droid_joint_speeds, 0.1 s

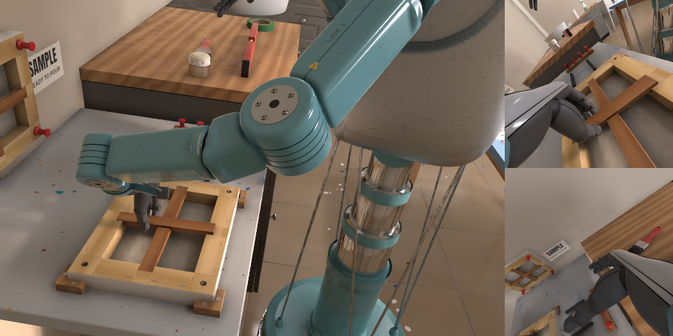R joints 32 19 -24 125 38 -88 98, 460 -44 348, 7 87 -49, 86 -30 -41, 96, tips 15 -12 123, 21 106 124, 4 106 125. L joints 19 54 -29 65 103 -67 -89, 378 413 42, -6 -6 -100, -37 93 -3, 18, tips 15 -27 125, 24 -59 126, 6 -61 125. Torso joints 420. Base. Camera -25 917 579, 31 -78 -54, -90 -43 10

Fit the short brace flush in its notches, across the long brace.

[0.00, 0.00, 0.00, 0.00, 0.00, 0.00, 0.00, 0.00, 0.000, 0.000, 0.000, 0.000, 0.000, 0.000, 0.000, 0.000, 0.000, 0.00, 0.00, 0.00, 0.00, 0.00, 0.00, 0.00, 0.96, 0.000, 0.000, 0.000, 0.000, 0.000, 0.000, 0.000, 0.000, 0.000, 0.000, 0.000, 0.000, 0.00]
